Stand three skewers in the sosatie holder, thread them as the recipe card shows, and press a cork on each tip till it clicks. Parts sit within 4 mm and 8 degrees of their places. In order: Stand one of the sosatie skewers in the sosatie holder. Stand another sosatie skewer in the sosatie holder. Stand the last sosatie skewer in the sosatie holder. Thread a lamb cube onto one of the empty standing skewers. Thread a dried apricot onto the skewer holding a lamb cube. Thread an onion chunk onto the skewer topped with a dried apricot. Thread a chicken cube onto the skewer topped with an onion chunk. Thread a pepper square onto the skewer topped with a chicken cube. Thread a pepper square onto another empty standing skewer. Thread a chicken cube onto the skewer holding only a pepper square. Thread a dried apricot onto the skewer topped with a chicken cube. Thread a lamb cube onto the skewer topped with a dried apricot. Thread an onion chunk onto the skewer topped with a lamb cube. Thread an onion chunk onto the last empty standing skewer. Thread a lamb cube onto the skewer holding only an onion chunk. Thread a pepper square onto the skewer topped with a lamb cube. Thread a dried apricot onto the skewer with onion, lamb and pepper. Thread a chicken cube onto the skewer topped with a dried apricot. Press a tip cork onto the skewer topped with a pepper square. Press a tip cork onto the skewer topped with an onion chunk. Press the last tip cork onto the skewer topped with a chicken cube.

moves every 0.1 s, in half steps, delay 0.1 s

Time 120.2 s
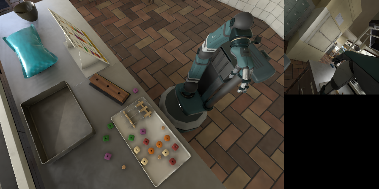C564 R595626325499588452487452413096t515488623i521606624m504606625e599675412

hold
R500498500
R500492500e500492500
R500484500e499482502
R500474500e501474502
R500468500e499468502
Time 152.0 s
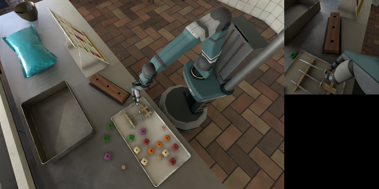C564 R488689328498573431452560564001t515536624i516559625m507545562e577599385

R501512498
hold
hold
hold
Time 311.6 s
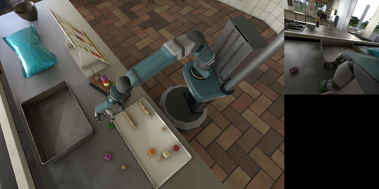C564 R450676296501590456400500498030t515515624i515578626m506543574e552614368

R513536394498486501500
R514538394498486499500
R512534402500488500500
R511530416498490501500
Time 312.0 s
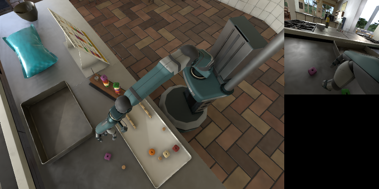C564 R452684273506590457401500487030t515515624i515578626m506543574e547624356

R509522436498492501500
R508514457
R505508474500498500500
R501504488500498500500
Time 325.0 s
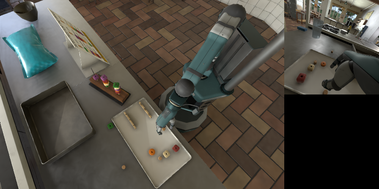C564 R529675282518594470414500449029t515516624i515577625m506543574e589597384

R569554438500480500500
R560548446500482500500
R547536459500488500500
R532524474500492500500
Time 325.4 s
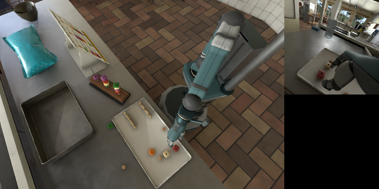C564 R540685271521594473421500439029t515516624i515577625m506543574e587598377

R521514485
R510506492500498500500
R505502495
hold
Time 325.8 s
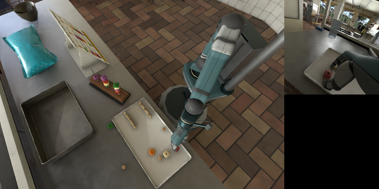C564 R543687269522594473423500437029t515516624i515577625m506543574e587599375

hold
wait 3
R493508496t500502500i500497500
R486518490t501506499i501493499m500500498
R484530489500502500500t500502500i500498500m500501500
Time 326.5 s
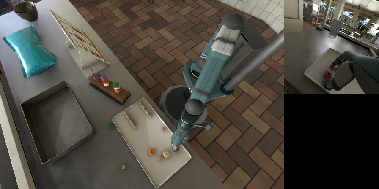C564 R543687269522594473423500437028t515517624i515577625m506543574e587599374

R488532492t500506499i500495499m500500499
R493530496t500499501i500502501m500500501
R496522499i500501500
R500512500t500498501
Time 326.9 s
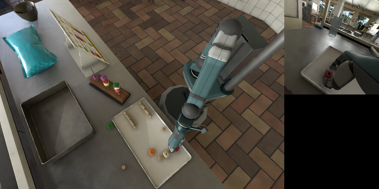C564 R540694267521594473422500437022t515521624i515573625m507543574e584601369

R499504502
hold
hold
Rt500506499i500496500
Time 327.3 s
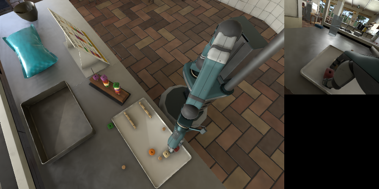C564 R540695267521594473422500437024t515520625i515574625m507543574e584601369

hold
Rt500506500i500496500
Ri500496500
Rt500503500i500496500
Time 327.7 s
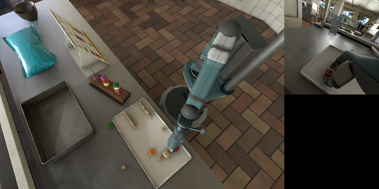C564 R540695267521594473422500438017t516525624i515570625m507543574e584601369

Rt500504500i500496500
Rt500501500i500499500
Rt500505499i500496499m500500499
Rt500509498i501492498m500500497
Rt500510497i501490497
R500496500t500511497i501490497m500500497
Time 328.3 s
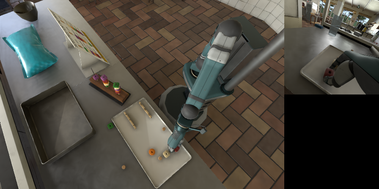C564 R540695267521594473422500438014t515527624i515568625m507543572e584601369

R500484500i501490498m500500497
R497470503t501511498m500500497
R486458513500504500500m500500497
R472452526500508500500
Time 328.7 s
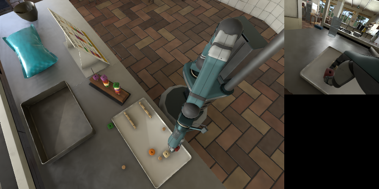C564 R540691268521594473422500438013t515528624i515568625m507543569e584600370

R453454541500512500500m500500497
R437460555500516500500
R428464565500520500500m500500497
R425462569500522500500
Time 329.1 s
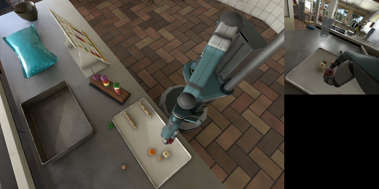C564 R527681278518594471415500448013t515528624i515568625m507544565e586598379

R423460570500522500500
R421462570502522501500t502510497m500501498
R420462572502522501500
R420462572502522501500
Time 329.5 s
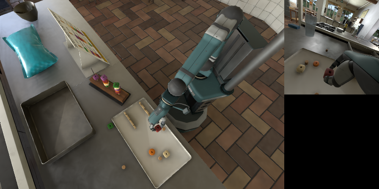C564 R514674290514594468408500460013t515528624i515568625m507544563e587597384

R420460572500522500500
R420462572500522500500
R420462572502522501500
R420462572502520501500
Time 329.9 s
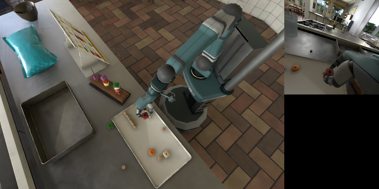C564 R498666305509594466403500475013t516528624i515568625m507544563e587597387

R420462573501520502500t500509498m500501500
R420462573499520502500
R420464573500522500500
R420466573500520500500
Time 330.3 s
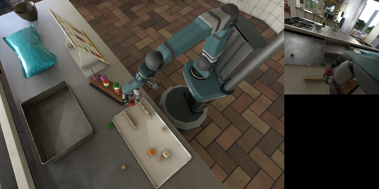C564 R482657319504594466401500490014t516528624i515568625m507545562e584597388

R420470573500520500500
R421474576500520500500
R419478575502518501500
R417482575501518502500
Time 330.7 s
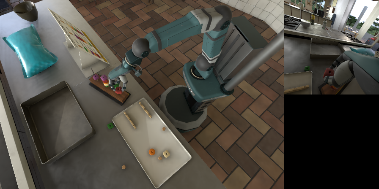C564 R463651335499594466400501506014t515528624i515568625m507545562e575599387

R417488575499518502500
R419492577499518502500
R419496577499516502500
R419500577500516500500
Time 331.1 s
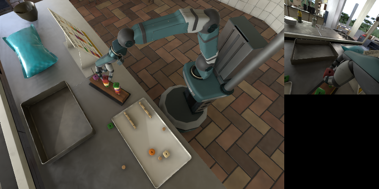C564 R446649350494594466402500519014t515528624i515568625m507545562e564603387

R419504575500516500500
R422508572499514502500
R433508565501512502500
R446506554499510502500
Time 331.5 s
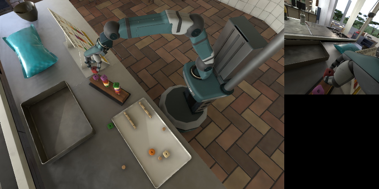C564 R431650363491594467404501528014t515528624i515568625m507545562e554608388

R460506539
R475504524500504500500
R488502513
R494500507
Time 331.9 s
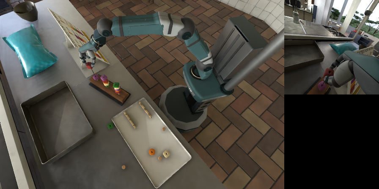C564 R424651370490594467405501532014t515528624i515568625m507545562e546613390

R499500504499500502500
hold
hold
R500500500500500500500
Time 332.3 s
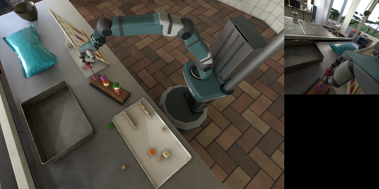C564 R423651371489594468405500532014t515528624i515568625m507545562e545613390

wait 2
R500506500
R498514501
R498518501
R500518500
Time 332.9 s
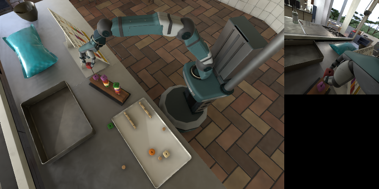C564 R423652371489594468405500532014t515528624i515568625m507545562e545614390

R502520501
R502524501
R500534500
R500542500
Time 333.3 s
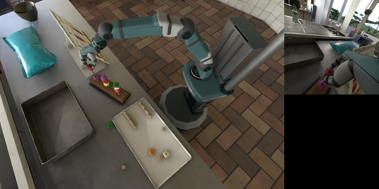C564 R423657371489594468405500532014t515528624i515568625m507545562e546613390

R500550500
R500556500
R500556500
R500550500
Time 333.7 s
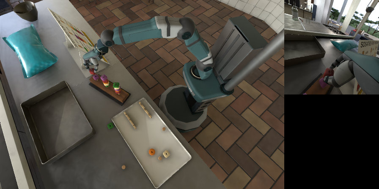C564 R423669371489594468405500532014t515528624i515568625m507545562e545614390

R499538502
R499528502
hold
R500504500
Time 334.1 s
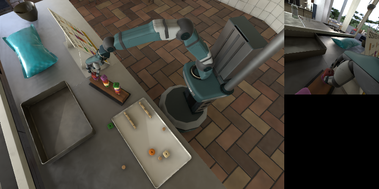C564 R423676371489594468405500532014t515528624i515568625m507545562e544614390

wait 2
Rt500507498i501492498
Rt500502500i500497500
Rt500499500i500501500
Rt500497500i500503500
Rt500495500i500505500
Rt500488500i500512500m500499505
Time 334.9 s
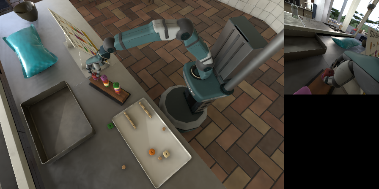C564 R423677371489594468405500532017t515525624i515570625m507545562e544614390

Rt500490500i500508500m500498507
Rm500499508
Rt500498500m499499507
hold
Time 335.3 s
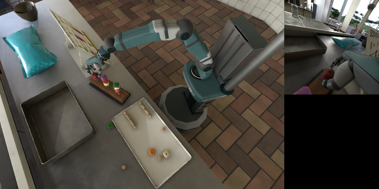C564 R423677371489594468405500532031t515516624i515579625m507544569e544614390

hold
Rm500500501
R500498500
R501486502
R503470505
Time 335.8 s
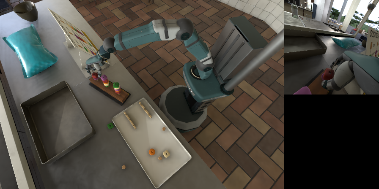C564 R423676371489594468405500532031t515515624i515579625m506543574e544614390

R502452507
R502438507m500500501
R501420504
R503408497
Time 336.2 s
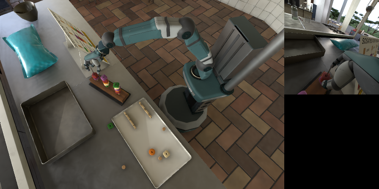C564 R423667372489594468405500533031t515515624i515579625m506543574e546613391

R512420470500496500500
R523446438500490500500
R531486415500486500500
R536522406500484500500
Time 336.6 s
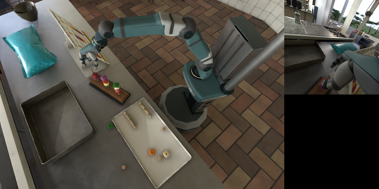C564 R427651364490594467404500528031t515515624i515579625m506543574e549611388

R537544404500484500500
R537552404500484500500
R536556406500484500500
R536556406500484500500
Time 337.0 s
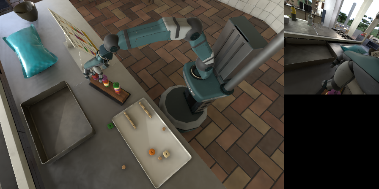C564 R434659347494594466402500518031t515515624i515579625m506543574e552610384

R538556407500484500500
R538558407500484500500
R535558408500484500500
R535558408500484500500
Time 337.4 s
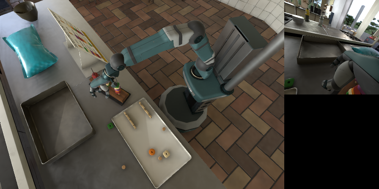C564 R441671328498594466400500506031t515515624i515579625m506543574e553610379

R535556408500484500500
R537556411500484500500
R532548420500486500500
R527540433498490499500
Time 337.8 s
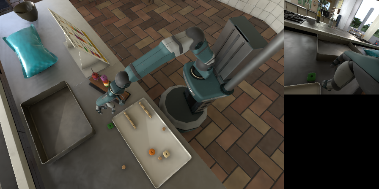C564 R449683309502594466400500494031t515515624i515579625m506543574e552613372

R519528453498494499500
R512518470500496500500
R507508483500496500500
R505504491
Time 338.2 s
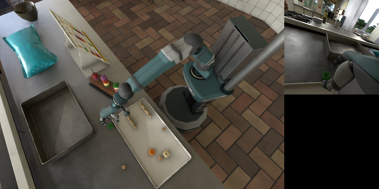C564 R453690298504594466401500488031t515515624i515579625m506543574e551615367

hold
hold
hold
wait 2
R498500499504496501500
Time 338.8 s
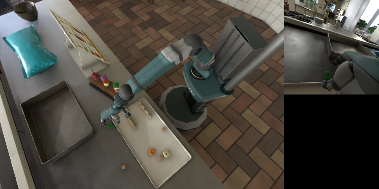C564 R453690297504594466401500487031t515515624i515579625m506543574e551615367

R497500497507492504500
R493502494511486505500
R494502492512482508500
R492502492514480508500
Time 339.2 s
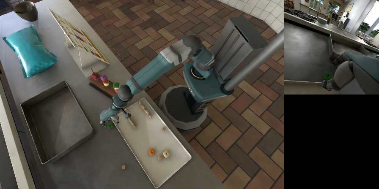C564 R452690296504596473403498478031t515515624i515579625m506543574e550617366

R494502492514480508500
R492502492514480508500
R494502492512482508500
R494504492512482508500
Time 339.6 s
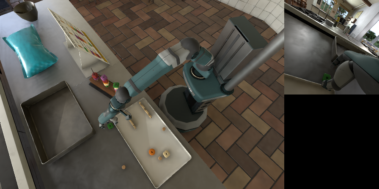C564 R451691295502598483407495465031t515515624i515579625m506543574e548619364

R494504492512482508500
R494502492512482508500
R496502493511484507500
R496502493511484505500
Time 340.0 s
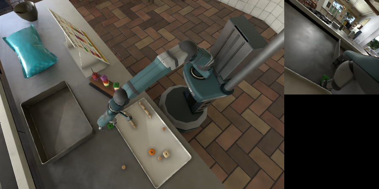C564 R449692294497600493413494451031t515515624i515579625m506543574e546621362

R496502493511484505500
R496502493509486506500
R495502495509486506500
R495502495509486505500
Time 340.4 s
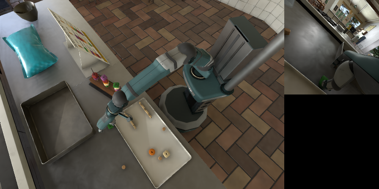C564 R448692293494600500419495441031t515515624i515579625m506543574e545623361

R495502495509486505500
R497502495509486505500
R497502495509486506500
R495502495509486506500
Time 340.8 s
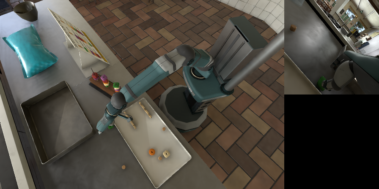C564 R447692292490599505425496434031t515515624i515579625m506543574e544625360

R495502495509488505500
R497502495507488504500
R497502497507488504500
R497502497507488504500
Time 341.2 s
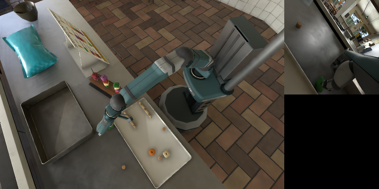C564 R446693291485598511432498426031t515515624i515579625m506543574e543627358

R497504495507488504500
R497512495507490504500
R497518497505492504500
R499522498503494503500
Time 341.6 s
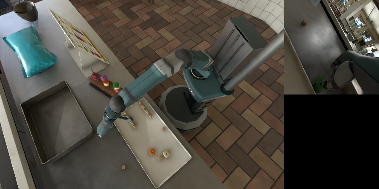C564 R445695290482597514437500422031t515515624i515579625m506543574e542628358

R499518498
R498510493
R494506486
R491506479500498500500
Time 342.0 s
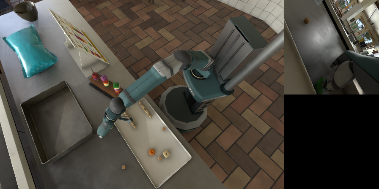C564 R445697289481597515439500421033t514514624i515579625m506543574e541630356

R492506477t501502500
R493504479t502503500
R493502481
R495486486500500500500t503504500
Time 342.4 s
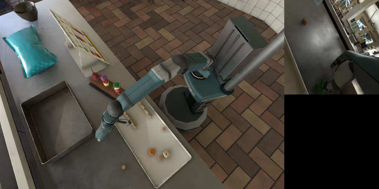C564 R443697285481597515440500420032t514514624i515579625m506543574e539635354

R500472494
R501474498t500501500
Rt499499500
hold
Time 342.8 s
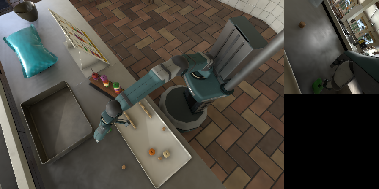C564 R443693284481597514440500420030t516517624i515579625m506543574e539635354

hold
R501498502496504499500
R503496505492510498500
R504492507489516495500
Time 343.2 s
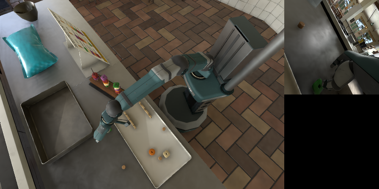C564 R443693284482598513438499422030t515516624i515579625m506543574e539634354

R506490508486522492500
R506490510482526489500
R508492510480528488500
R509492513480528490500
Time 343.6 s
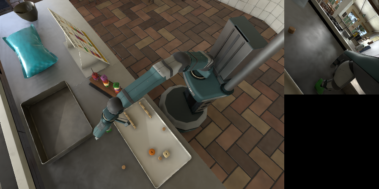C564 R444691286489599505426495433030t515516624i515579625m506543574e541631356

R507494512480528490500
R507494512478528488500
R508496510478530488500
R509498513478528488500
